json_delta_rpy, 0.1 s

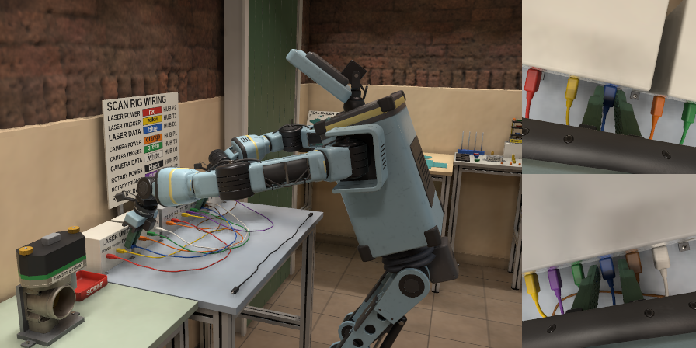R 698 -56 878, 43 0 -91, 0 -100 0, 26. L 701 398 880, 43 0 -90, 0 -100 0, 16. Base. Camera -214 1633 1454, 35 -91 -23, -93 -36 1

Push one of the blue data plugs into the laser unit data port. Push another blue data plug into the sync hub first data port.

{"right": {"position": {"x": 0.0, "y": 0.7, "z": 0.5}}, "left": {"grip": 0.28}, "base": {"forward": -0.4, "left": -0.1, "turn_left": 0.0}}
